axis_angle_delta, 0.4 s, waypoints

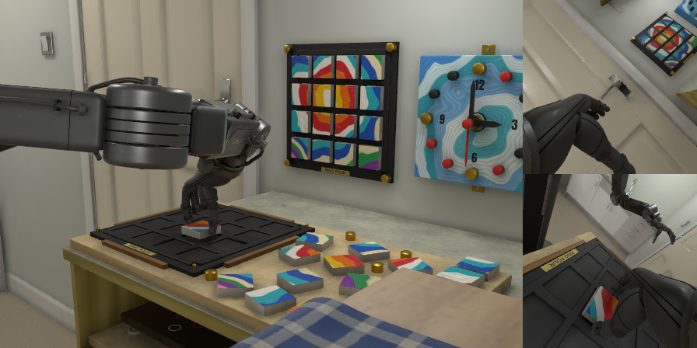R 485 -155 49, 0 0 -100, -25 97 0, 31, tips 13 9 105, 12 66 105, 5 38 53, -9 35 47, -18 35 43. L 500 380 130, 71 0 -71, -71 0 -71, 81, tips 13 10 103, 18 -89 104, 3 -90 105, -11 -90 102, -24 -88 86. Base. Camera 68 -1014 344, 52 83 -21, 84 -54 -1

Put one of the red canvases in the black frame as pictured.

right position: 0.0 0.0 -0.8; rotation: -0.19 -0.98 0.04 0.1; gripper: 3.3; thumb: 0.0 -0.1 0.0; index: 0.0 0.1 0.0; middle: 0.0 0.0 0.0; ring: 0.0 -0.1 0.0; little: 0.0 0.0 0.0
left position: 0.0 0.0 0.0
base: 0.0 0.0 0.0
